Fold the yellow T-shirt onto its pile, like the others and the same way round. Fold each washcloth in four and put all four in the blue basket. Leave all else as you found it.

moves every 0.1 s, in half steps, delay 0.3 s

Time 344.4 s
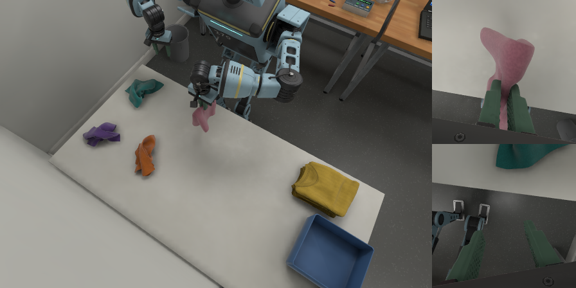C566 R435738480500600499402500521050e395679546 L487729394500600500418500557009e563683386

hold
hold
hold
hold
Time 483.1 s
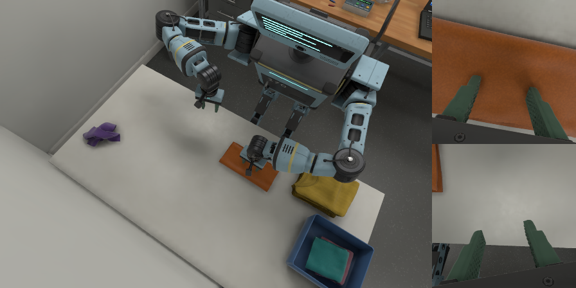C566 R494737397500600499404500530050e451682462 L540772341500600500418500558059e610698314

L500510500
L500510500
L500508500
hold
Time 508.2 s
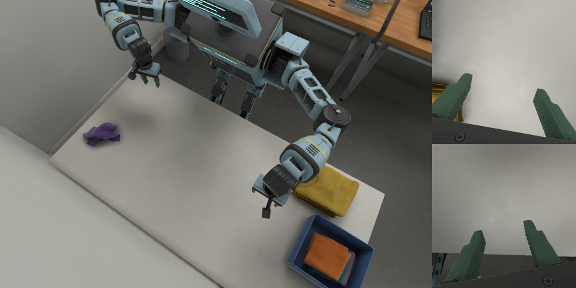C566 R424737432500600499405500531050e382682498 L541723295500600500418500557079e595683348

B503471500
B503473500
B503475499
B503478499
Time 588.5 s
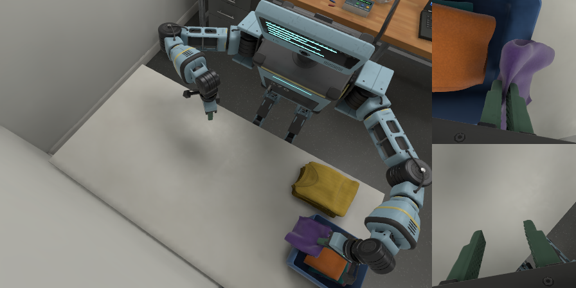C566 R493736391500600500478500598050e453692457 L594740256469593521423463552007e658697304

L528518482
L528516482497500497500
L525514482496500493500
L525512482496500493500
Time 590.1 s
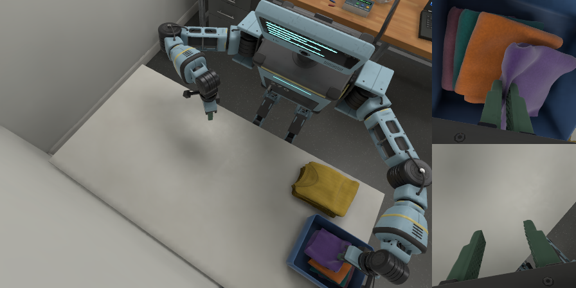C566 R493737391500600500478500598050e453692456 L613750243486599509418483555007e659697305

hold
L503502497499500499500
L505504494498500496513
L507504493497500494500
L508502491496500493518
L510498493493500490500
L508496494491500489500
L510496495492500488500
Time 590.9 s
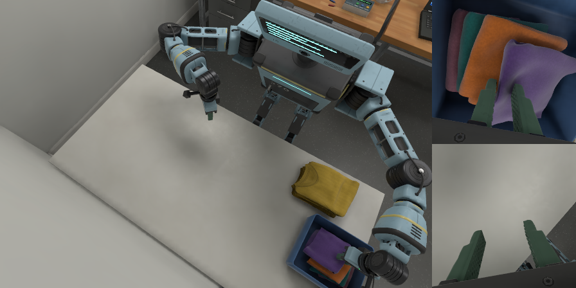C566 R493737390500600500478500598050e453692456 L614750242488599508418486555027e659697304

L510498495494500489500
L508498494496500493500
L511498491497500494500
L511496491
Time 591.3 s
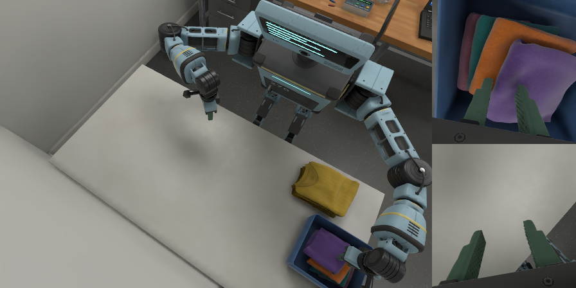C566 R493737391500600500478500598050e453692456 L616750240497600502417496556030e659696304

L510490493
L508472494
L506454497
L500434500
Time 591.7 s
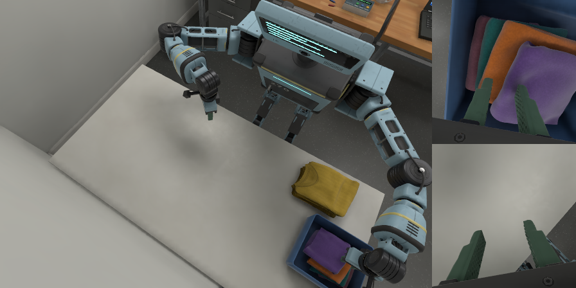C566 R493737391500600500478500598050e453692456 L618749239500600501417500556030e658696304

L497422503500500500507
L493442516e509470505
L493468529500500500513
L494480538
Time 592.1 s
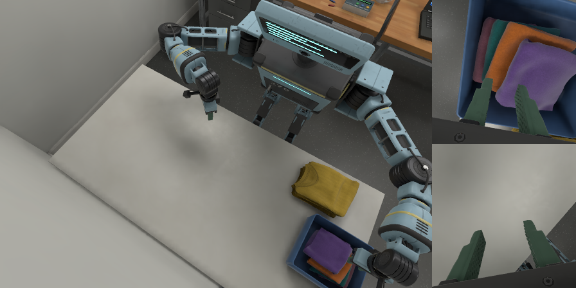C566 R493737391500600500478500598050e453692456 L619737238500600500417500556030e658692304

L490476546500500500513
L488474551
L486472556501500501511
L488472554
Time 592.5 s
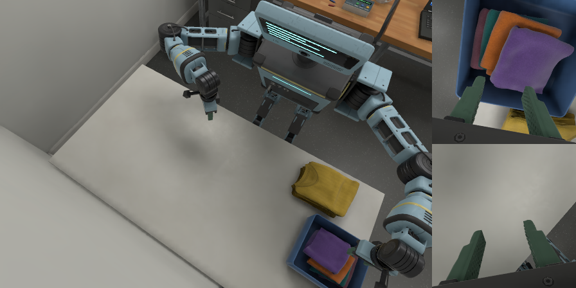C566 R493737390500600500478500598050e453692456 L618730245500600500417500556055e662688306

L490474548501500499508
L490478540
L491484533
L495492520
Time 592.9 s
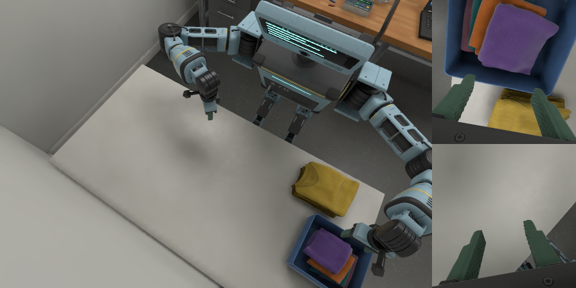C566 R493737391500600500478500598050e453692456 L615723257500600500417500556079e669687308

hold
L500500500
hold
L500500503
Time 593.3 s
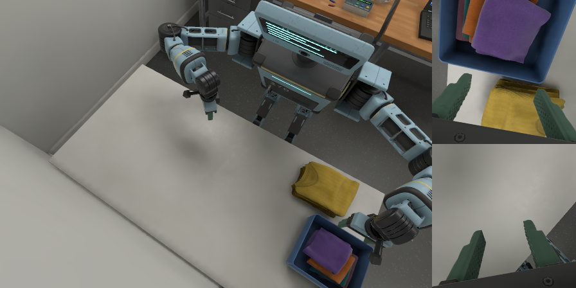C566 R493737391500600500478500598050e453692456 L614720263500600500417500556080e671686309

L503496514500502500500
L505494530500506500500
L506492544499508501500e529494513
L508490556501508501500
L507490569501508501500
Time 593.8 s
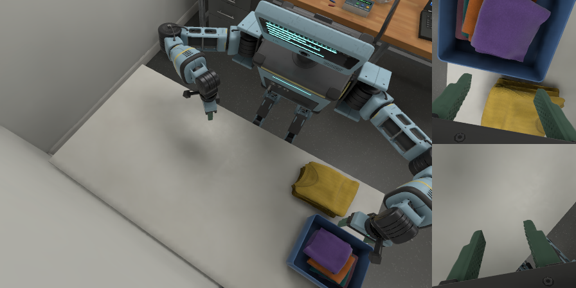C566 R493737390500600500478500598050e453692456 L614720264500600500417500556080e672686309

L506490576500510500500
L502488583500512500500
L498490588501514501500
L493492589503512500500
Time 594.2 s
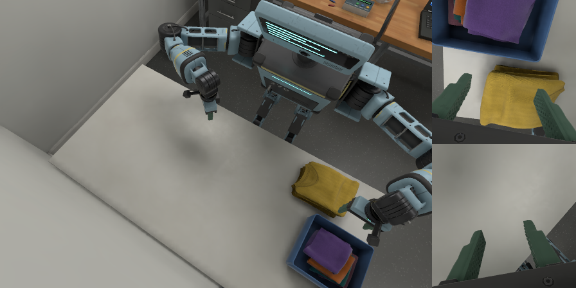C566 R493737391500600500478500598050e453692456 L615718276499600500421500561080e680686313

L492494588501512499500
L487496584501510499500
L483496580501510501500e499490501
L483496571501508501500e494484500
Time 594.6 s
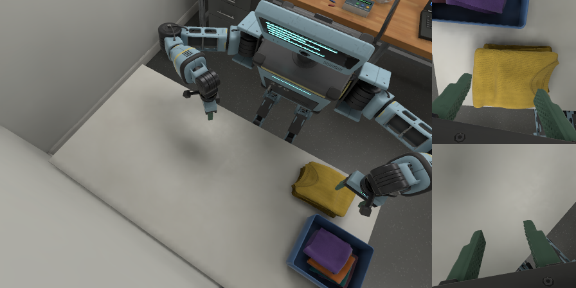C566 R493737391500600500478500598050e453692456 L615716295499600500427500568080e685686316

L484496561503506500500
L485498549503506500500
L489500536
L494500519500502500500
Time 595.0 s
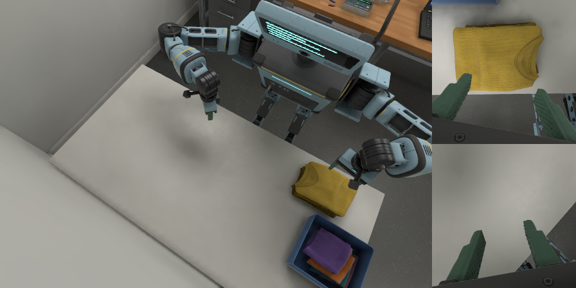C566 R493736391500600500478500598050e453692456 L612716312499600499432500573080e686684316

hold
L499500501
L500500500
hold
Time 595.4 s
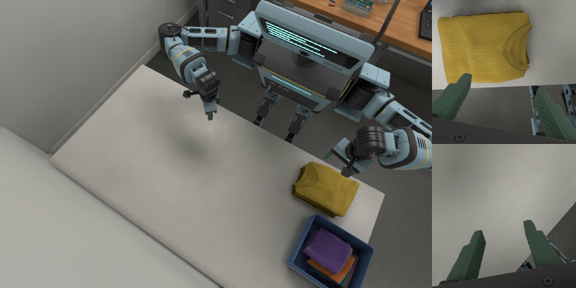C566 R493737391500600500478500598050e453692456 L610715320500600500434500575080e683683315

hold
hold
hold
hold
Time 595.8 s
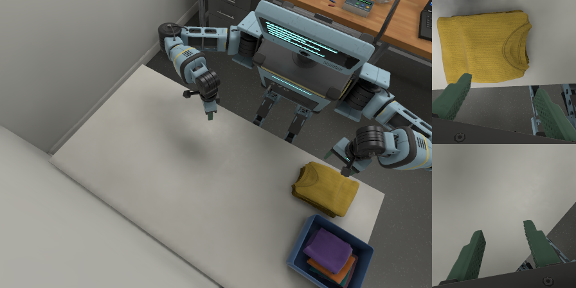C566 R493737391500600500478500598050e453692456 L610715320500600500434500576080e683683315

hold
hold
hold
hold
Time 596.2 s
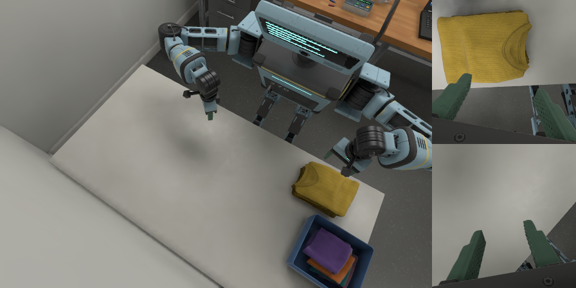C566 R493737391500600500478500598050e453692456 L610715320500600500434500575080e683683315

done
